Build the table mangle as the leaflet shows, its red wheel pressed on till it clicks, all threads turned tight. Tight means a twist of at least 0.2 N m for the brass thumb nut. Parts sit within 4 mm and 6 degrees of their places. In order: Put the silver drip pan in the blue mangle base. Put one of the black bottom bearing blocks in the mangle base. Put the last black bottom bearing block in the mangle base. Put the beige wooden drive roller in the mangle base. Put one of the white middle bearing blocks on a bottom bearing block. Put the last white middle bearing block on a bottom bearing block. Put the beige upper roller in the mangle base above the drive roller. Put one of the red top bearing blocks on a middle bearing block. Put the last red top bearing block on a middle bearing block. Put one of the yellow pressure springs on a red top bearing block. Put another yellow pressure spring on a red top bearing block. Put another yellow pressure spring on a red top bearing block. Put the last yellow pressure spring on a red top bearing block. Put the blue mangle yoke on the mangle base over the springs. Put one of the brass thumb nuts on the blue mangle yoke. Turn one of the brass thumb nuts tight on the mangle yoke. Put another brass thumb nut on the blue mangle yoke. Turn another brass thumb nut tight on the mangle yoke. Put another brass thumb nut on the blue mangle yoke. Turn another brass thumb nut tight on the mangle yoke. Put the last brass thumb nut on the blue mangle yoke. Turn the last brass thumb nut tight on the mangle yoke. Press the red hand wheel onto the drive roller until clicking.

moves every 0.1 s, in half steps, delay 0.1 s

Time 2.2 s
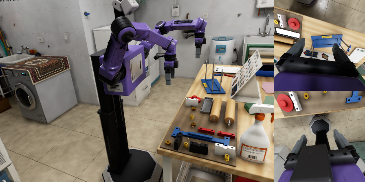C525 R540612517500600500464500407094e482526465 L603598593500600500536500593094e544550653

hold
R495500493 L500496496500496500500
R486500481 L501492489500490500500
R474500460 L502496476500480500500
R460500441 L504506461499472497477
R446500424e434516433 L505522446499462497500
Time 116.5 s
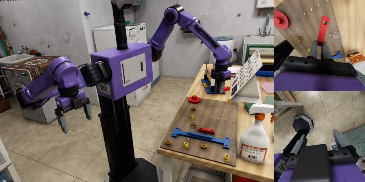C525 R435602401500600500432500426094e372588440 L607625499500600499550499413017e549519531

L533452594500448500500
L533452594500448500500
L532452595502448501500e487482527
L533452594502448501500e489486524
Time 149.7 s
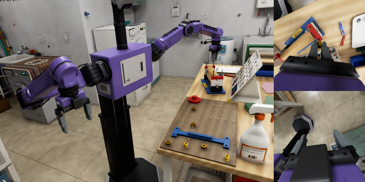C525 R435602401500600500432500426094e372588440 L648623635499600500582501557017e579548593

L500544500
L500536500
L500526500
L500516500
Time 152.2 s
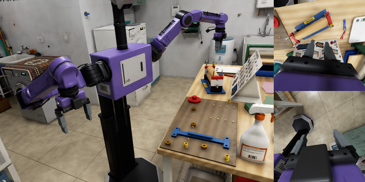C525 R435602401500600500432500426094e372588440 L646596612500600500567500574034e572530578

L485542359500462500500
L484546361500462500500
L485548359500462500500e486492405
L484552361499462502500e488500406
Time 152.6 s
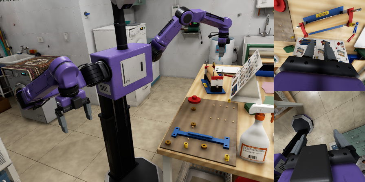C525 R435602401500600500432500426094e372588440 L644602590500600500550500586034e569525562

L485556363499462502500e489508409
L485560366497462501500e490514415
L486564369498462499500
L485566370498462499500
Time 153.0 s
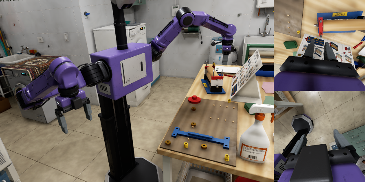C525 R435602401500600500432500426094e372588440 L642611568500600500531500595034e567525548

L486570373500462500500
L485576375500462500500
L488582379500462500500
L487592388500464500500
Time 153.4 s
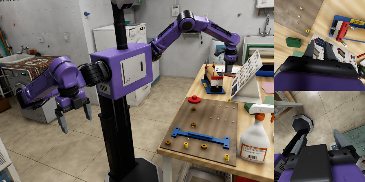C525 R435602401500600500432500426094e372588440 L640622548500600500510500599034e566529535

L490606407500470500500e511560444
L492618432498478499500e520566456
L495616460498486499500e525564471
L498604483e528556483
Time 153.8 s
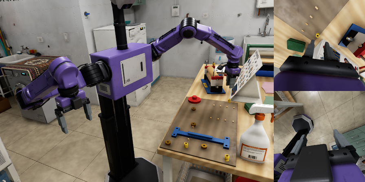C525 R435602401500600500432500426094e372588440 L639639534500600501494499600034e568538526

L500580496
L500558500
L500536500
L500520500
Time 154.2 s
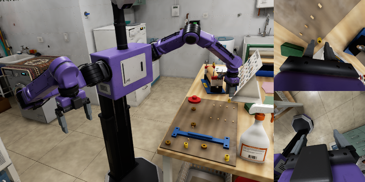C525 R435602401500600500432500426094e372588440 L639652532500600500492500600034e571546524

L500510500
hold
hold
hold
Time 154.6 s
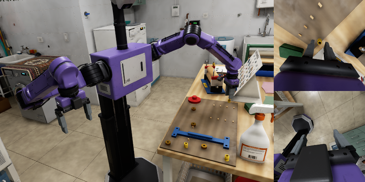C525 R435602401500600500432500426094e372588440 L639654532500600500492500600034e572548524

L499514502
L498528503
L498540503
L499544502
L499538502
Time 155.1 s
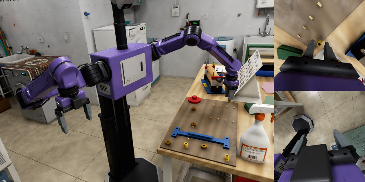C525 R435602401500600500432500426094e372588440 L638657533500600500492500600034e573549524

L499526502
L499514502
L500506500
hold
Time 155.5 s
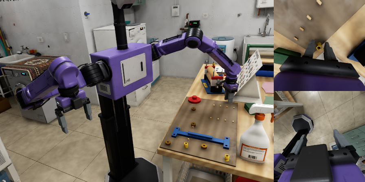C525 R435602401500600500432500426094e372588440 L638662533500600500492500600034e575552524

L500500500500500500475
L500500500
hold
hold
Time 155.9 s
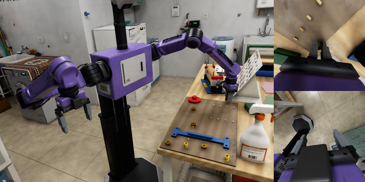C525 R435602401500600500432500426094e372588440 L638662533500600500492500600016e575553524

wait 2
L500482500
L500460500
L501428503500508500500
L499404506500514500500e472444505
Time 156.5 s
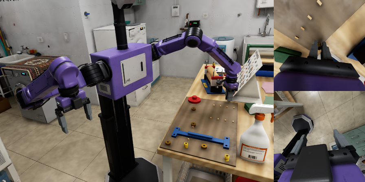C525 R435602401500600500432500426094e372588440 L638659533500600500492500600016e574551524

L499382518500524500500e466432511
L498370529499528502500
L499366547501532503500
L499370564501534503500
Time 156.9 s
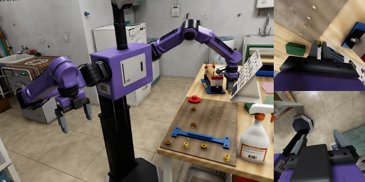C525 R435602401500600500432500426094e372588440 L638641535500600500504500600010e569541526

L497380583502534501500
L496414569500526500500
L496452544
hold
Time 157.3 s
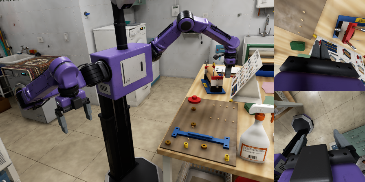C525 R435602401500600500432500426094e372588440 L638623546501600500521500598007e565529533

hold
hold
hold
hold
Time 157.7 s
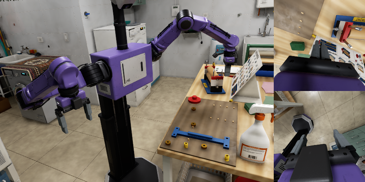C525 R435602401500600500432500426094e372588440 L638622547500600500523500597007e564528535

L499500497501506503500
L498502492502512505500
L498504483502522508500
L497506477503530511500
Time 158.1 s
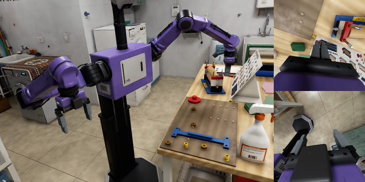C525 R435602401500600500432500426094e372588440 L637622547499600500526500597007e565528535

L496508475505538512500
L497510473507544516500
L497514473509546517500
L497516473509546517500
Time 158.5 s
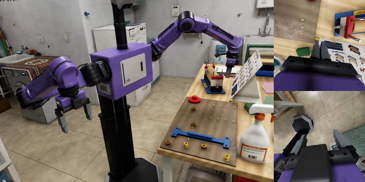C525 R435602401500600500432500426094e372588440 L637623543492600504545500589007e566530534

L497516473510546515500
L497518473511548513524
L498518474513548514500
L499520477514548512500e509534471
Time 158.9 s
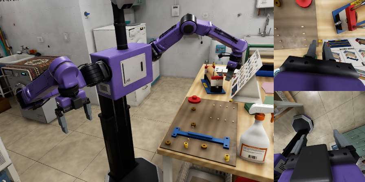C525 R435602401500600500432500426094e372588440 L637626539486598513567500575031e569534533

L500522479514546512500
L502524480515546511500
L502524480515548511500
L504526481516548509500
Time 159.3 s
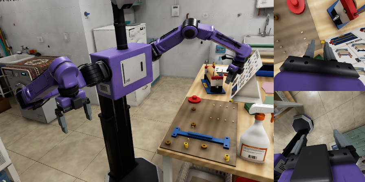C525 R435602401500600500432500426094e372588440 L637630535484596524584500555031e570539528

L503526486517548507500
L505528487518546505500
L506530490518546505500
L508530490519546504500
